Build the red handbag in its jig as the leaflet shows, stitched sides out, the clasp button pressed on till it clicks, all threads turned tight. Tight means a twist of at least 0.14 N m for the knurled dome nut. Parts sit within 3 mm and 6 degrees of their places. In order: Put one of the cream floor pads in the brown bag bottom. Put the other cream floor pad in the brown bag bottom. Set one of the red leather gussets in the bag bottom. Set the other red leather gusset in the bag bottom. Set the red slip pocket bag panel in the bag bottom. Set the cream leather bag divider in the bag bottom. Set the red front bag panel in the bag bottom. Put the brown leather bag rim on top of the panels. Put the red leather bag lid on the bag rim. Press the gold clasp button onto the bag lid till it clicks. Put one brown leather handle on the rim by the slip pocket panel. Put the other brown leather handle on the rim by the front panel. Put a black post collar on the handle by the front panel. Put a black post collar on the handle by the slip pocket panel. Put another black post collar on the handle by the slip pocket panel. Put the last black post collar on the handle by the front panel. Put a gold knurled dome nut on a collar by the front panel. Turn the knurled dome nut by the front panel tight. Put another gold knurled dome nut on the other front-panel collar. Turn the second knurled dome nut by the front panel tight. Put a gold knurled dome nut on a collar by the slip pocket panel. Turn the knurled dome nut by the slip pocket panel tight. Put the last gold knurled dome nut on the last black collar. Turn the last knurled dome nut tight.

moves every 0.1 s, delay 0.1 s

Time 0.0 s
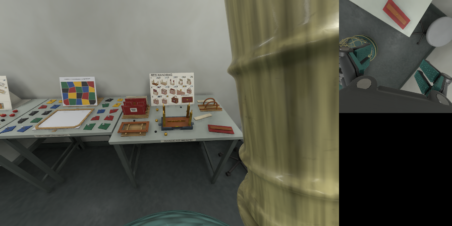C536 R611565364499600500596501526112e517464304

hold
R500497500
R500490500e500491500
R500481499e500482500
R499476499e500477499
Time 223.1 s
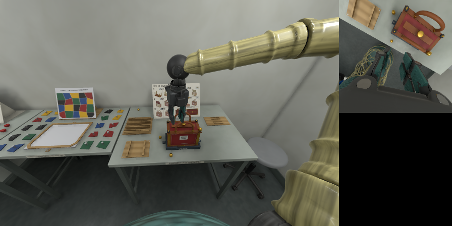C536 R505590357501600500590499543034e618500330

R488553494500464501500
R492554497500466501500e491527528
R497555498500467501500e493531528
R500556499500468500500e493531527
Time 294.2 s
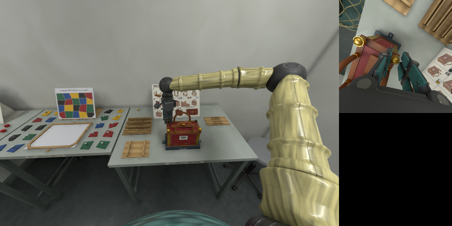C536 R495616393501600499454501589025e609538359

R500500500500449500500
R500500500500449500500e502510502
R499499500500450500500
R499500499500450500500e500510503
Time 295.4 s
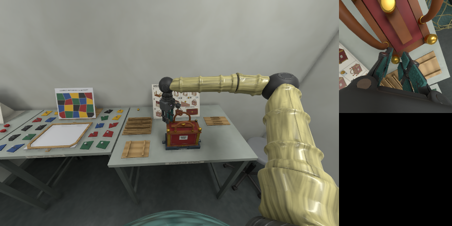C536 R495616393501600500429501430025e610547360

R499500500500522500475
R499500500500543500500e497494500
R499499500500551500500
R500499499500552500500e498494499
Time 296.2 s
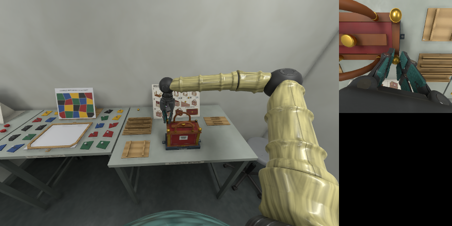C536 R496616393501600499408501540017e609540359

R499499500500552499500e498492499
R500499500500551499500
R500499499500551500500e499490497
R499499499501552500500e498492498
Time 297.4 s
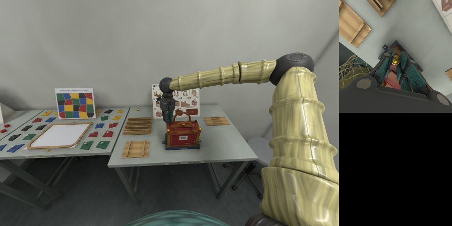C536 R495616393500600500588500547017e606528356

R499498499500552500500
R499498499500552500500e493484495
R499498499500552500500e493484495
R499499500500552500500e492485496
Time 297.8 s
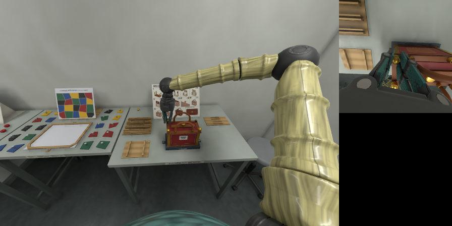C536 R496616393500600500596500472018e604522354

R499499499500552500500e491484495
R499499499500550500500e491484495
R499499499500532500500
R499499499500513500500
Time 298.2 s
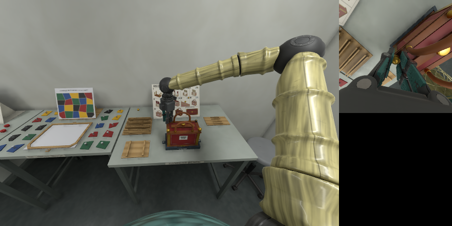C536 R496616393501600500547500411017e600515352

hold
hold
R499499500500503500517
hold
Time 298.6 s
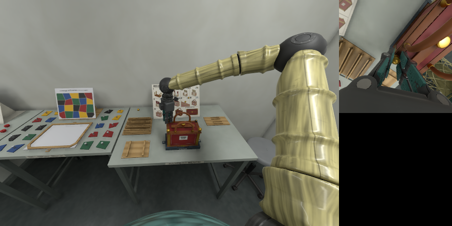C536 R496616393501600500543500410017e600515352

hold
R499499499
R500498500
R500492500
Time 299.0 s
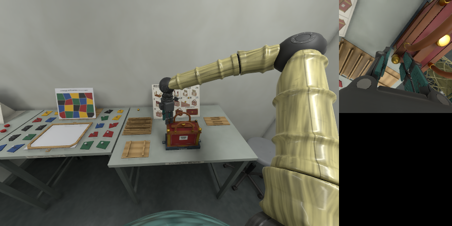C536 R495616393501600500541500409034e599514352

R500485500500499500500
R499482500500496500500e503497496
R497482502500491500500e502500499
R489485510500482500500e494503505
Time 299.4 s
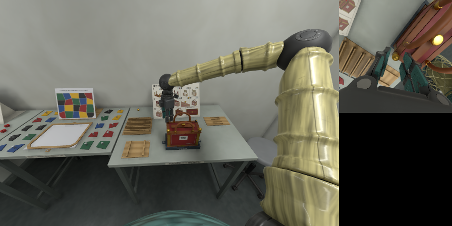C536 R495610393501600500545500411034e601513351

R481489518500473500500e484507512
R472500526500468499500e474513519
R466509532500468499500e466518524
R464515534500468500500e463522525
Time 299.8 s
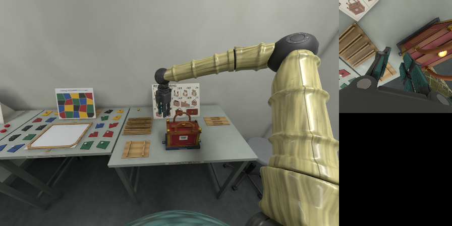C536 R486607402501600500577499436034e590518358

R464517535500469501500e463524523
R464518535501470501500e462525522
R464518535501470500500e461525520
R464518534501469500500e460526518
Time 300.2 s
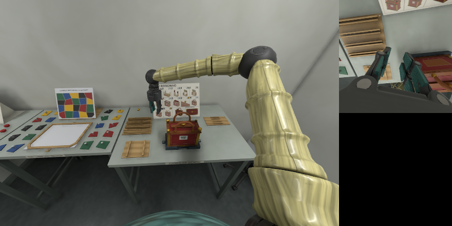C536 R472613415501600499596499472034e577526366

R464518534501469500500e459528516
R464518535501469501500e458529514
R464518535501469501500e456529512
R465518534501470500500e454529509
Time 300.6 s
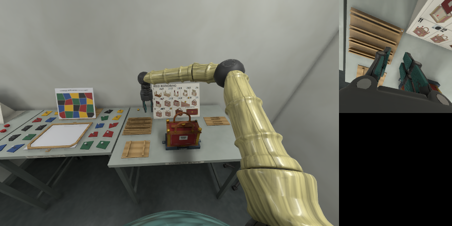C536 R455622432501600499597500525034e554541374

R464517534501470500500e451530506
R464518535502469501500e448532504
R464519535502469501500e444532500
R467524533502468500500e441537497
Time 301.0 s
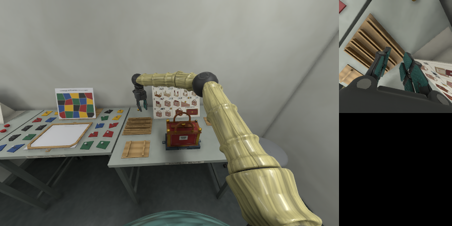C536 R441628446501600498579501561034e537552376

R470529529502466500500e442540493
R478534520501468500500
R487533512501474500500
R495523506502483500500
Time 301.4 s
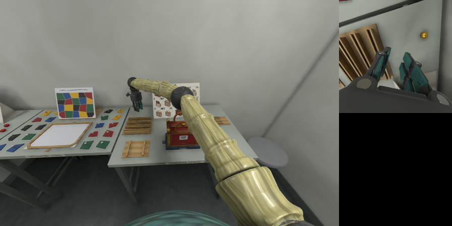C536 R428642458501600497537502593034e509571372

R499513503502491500500
R500506501502496500500
R500502500501499500500
hold
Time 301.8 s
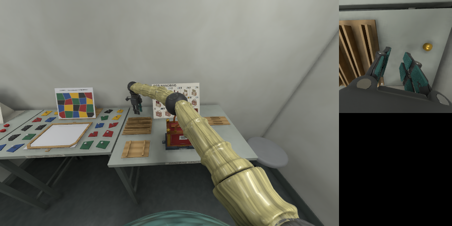C536 R427647459501600499524500597034e508573372

R500499500
B501500500
B508500500
B521500500
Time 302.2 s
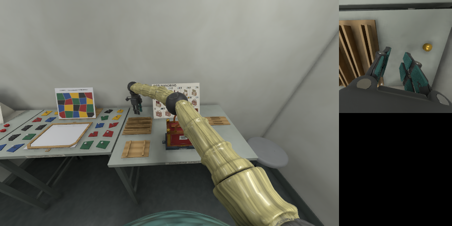C536 R427647459501600499525500597034e507573373

B533500498
B540500496
B541500496
B534500497
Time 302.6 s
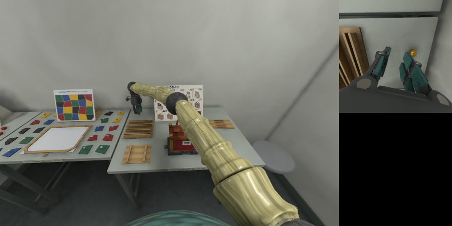C536 R427647459501600499525500597034e508573372

B522500498
hold
hold
hold
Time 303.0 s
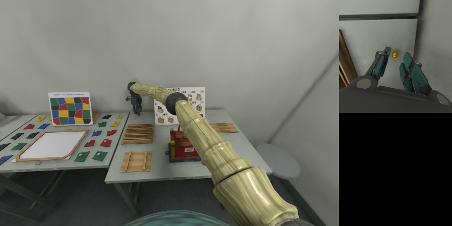C536 R427648459501600499525501597034e508573371

hold
hold
hold
hold
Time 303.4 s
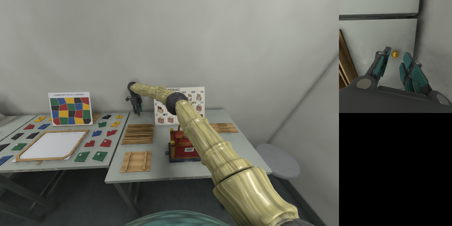C536 R427647459501600499525500597034e508573372

hold
hold
hold
R499505500
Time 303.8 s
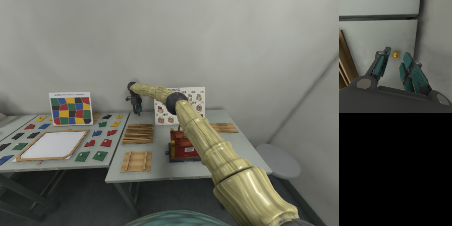C536 R427647459501600499525500597034e508573372

R499511500
R499516500
R500515500
R500511499
